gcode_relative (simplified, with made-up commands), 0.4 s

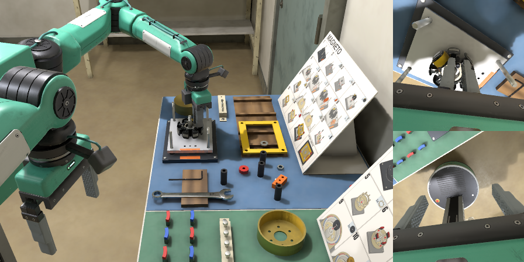R 403 -130 284, 0 0 -100, 0 -100 0, 110. L 397 498 64, 0 0 -100, 63 -78 0, 13. Base. Camera 730 -471 731, -27 78 -57, 95 31 -2

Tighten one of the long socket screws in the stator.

T2 G91 G1 X-0.7 Y0.6 Z0.1 A0.2 B-0.1 C2.0 S0.0
